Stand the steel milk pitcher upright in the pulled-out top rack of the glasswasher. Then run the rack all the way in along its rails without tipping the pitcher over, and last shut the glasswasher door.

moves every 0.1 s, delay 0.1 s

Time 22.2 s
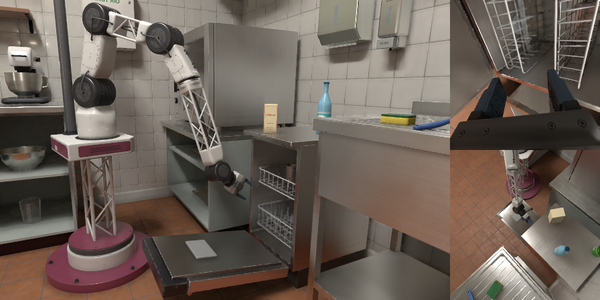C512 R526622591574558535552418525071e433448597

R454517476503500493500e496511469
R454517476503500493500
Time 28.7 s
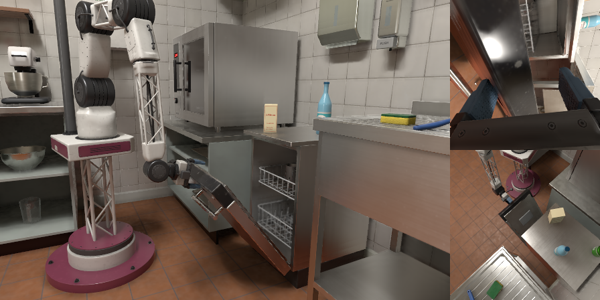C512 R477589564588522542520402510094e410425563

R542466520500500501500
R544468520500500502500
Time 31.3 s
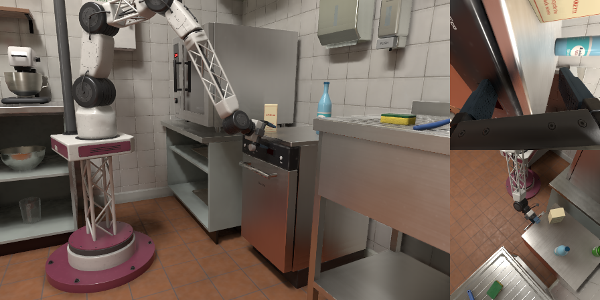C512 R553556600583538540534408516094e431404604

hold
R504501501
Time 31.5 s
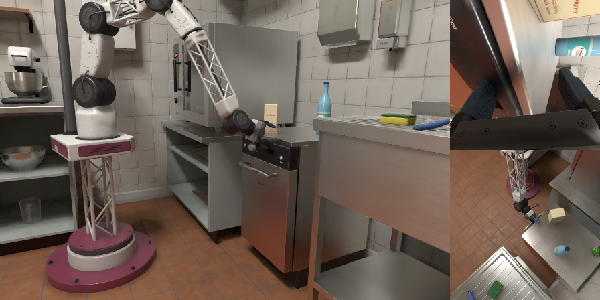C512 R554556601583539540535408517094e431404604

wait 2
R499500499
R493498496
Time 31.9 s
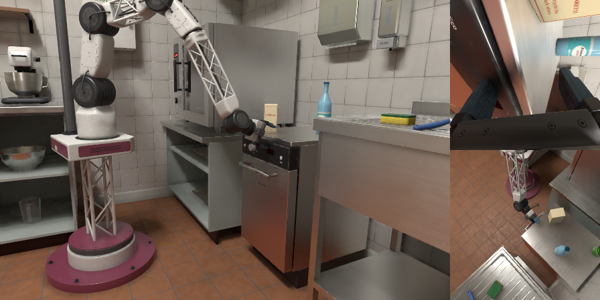C512 R554556601583539540535408517094e431404604

R481496490
R470493484
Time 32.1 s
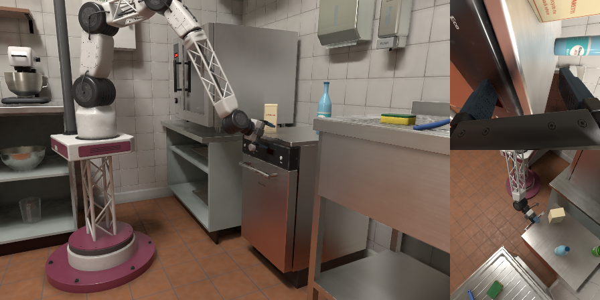C512 R552555600584538540534407516094e431404604

R460491480
R455489478
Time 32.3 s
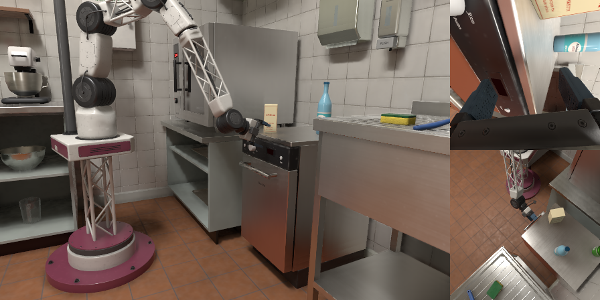C512 R547554597584537540534407516094e427402603

R457490480
R465491483
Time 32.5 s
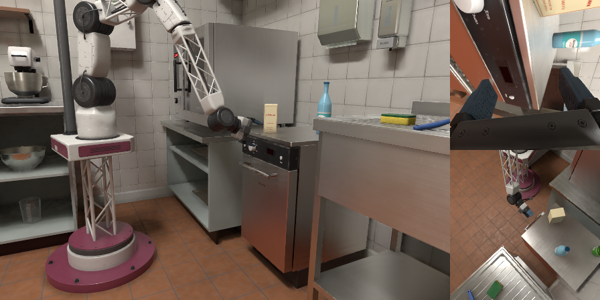C512 R535551591584537540533407516094e421398601

R475494488
R485497493
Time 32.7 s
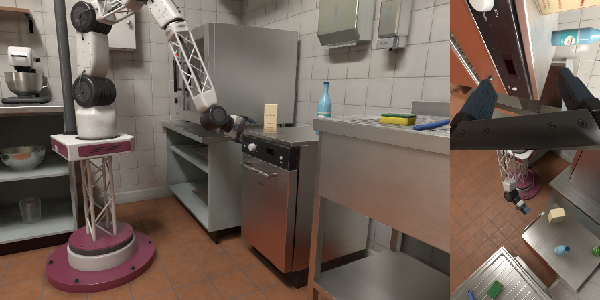C512 R529549589584537540533407516094e416395599

R493499496
hold
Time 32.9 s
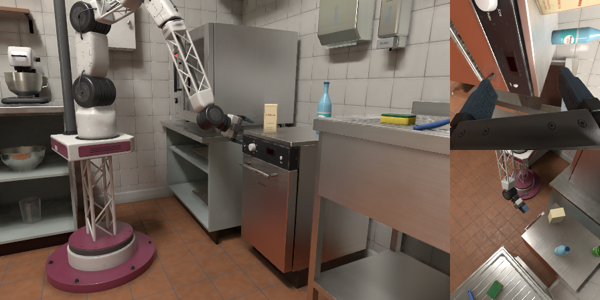C512 R525549587584537540533407516094e413394598

hold
hold
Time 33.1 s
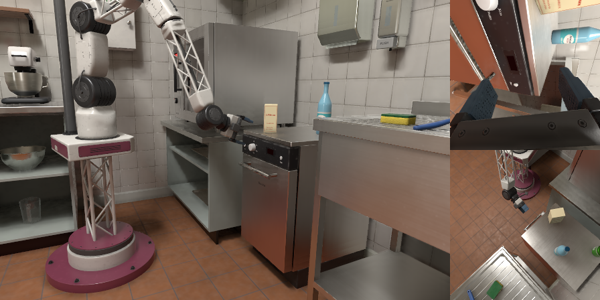C512 R525548587584537540533407516094e413394598

hold
hold
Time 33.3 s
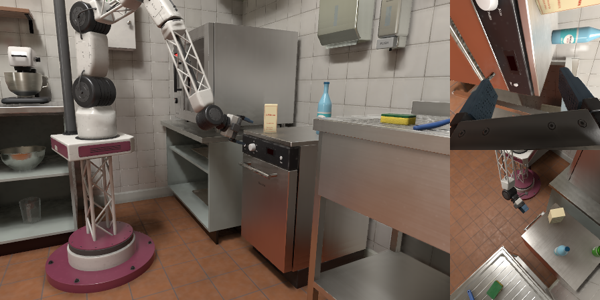C512 R525548587584537540533407516094e413394598

hold
hold
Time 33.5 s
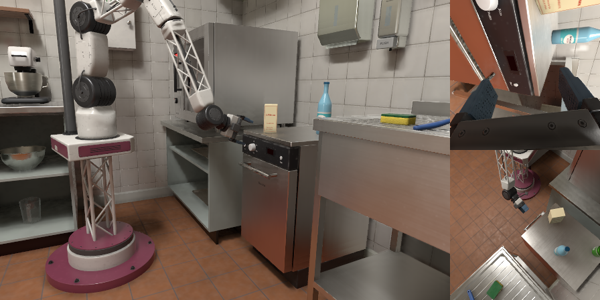C512 R525548587584537540534407516094e413394598

hold
hold
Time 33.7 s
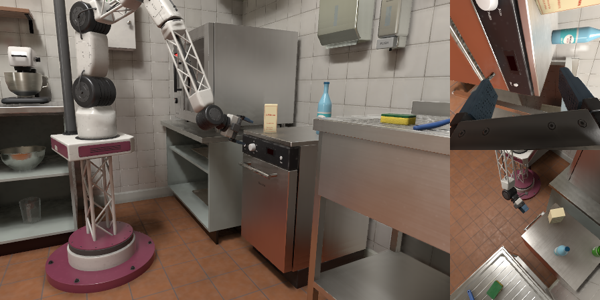C512 R525548587584537540534407516094e413394598

done
